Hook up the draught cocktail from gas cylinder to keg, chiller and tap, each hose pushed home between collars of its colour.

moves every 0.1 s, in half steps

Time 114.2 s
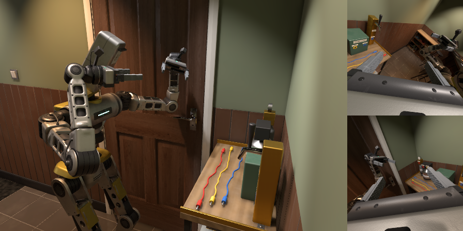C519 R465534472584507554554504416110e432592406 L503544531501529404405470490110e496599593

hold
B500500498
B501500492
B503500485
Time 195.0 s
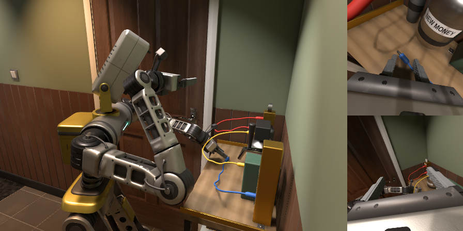C519 R508535451556507583583504444110e504592377 L569646519576564512516500401043e484618570

L508506503500500500505
L518512504
L521518505
L521522505
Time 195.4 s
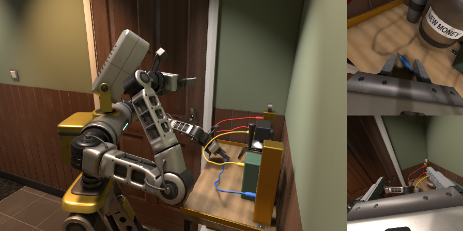C519 R508535451556507583583504444110e504592377 L572649520576564512516500401048e485619569

L516526503
L510524501
L504518501
L502512501
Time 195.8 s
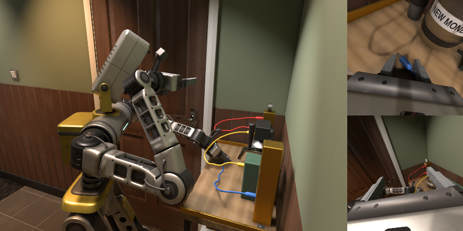C519 R508534451556507583583504444110e504592377 L574654520576564512516500401048e485620567

hold
hold
L500500500502500501460
L500500500502500501460
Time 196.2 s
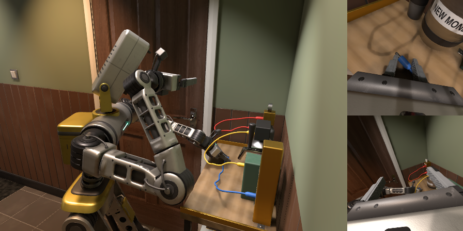C519 R508534451556507583583504444110e504592377 L574654520576564513516500401035e485621567

L500500500500500500464
hold
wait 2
L500500500500500500510
L500500500500500500508
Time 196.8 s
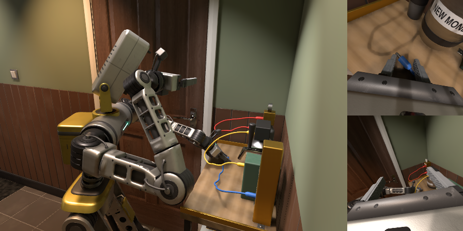C519 R508534451556507583583504444110e504592377 L574654520576564512516500401045e485621567

hold
hold
L497490501
L492474499
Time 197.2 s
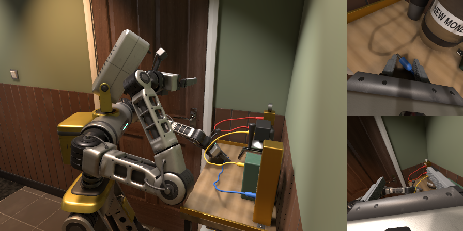C519 R508535451556507583583504444110e504592377 L574652521576564512516500401043e485620567

L486466497
L480470497
L480480497
L482486496
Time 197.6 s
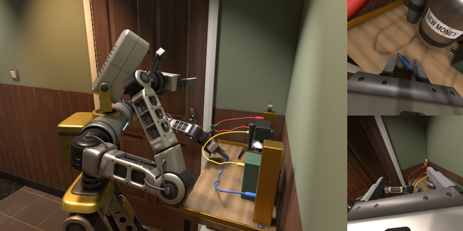C519 R508534451556507583583504444110e504592377 L570647520576564512516500401043e484619569

L486492497
hold
L496500499
L498500499
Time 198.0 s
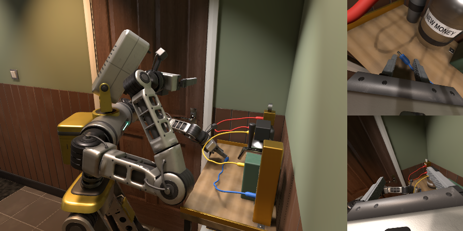C519 R508535451556507583583504444110e504592377 L568646519576564512516500401043e484618570

hold
hold
L510506501500498500505
L518512504
L520520503
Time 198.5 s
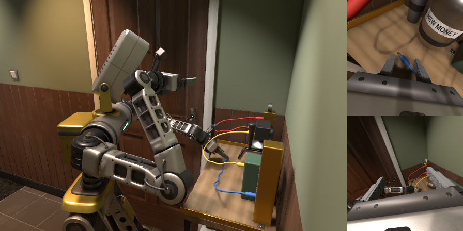C519 R508534451556507583583504444110e504592377 L570647520575564513517500401048e484619569

L518524502
L514526503500498500500
L510524501e503502497
L504518501e502496501
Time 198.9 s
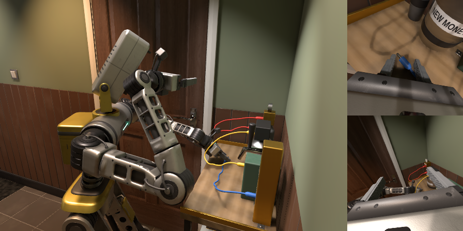C519 R508535451556507583583504444110e504592377 L573652520575564514518500402048e485620567

L501510503e501496503
L500506500e501496503
Le502498501
hold
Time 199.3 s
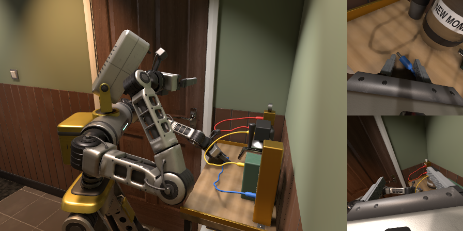C519 R508534451556507583583504444110e504592377 L574654520575564514518500402048e485619568

L500500500500500500460
L500500500500500500460
L500500500500500500460
L500500500500500500490
L500500500500500500490
L500500500500500500490
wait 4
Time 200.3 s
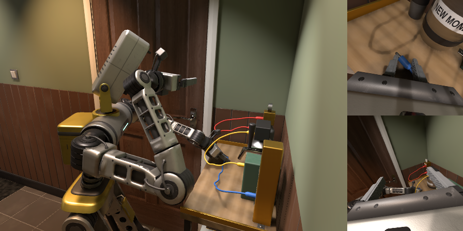C519 R508534451556507583583504444110e504592377 L574654520575564513518500402035e485619568

L500500500500500500510
L500500500500500500508
hold
hold
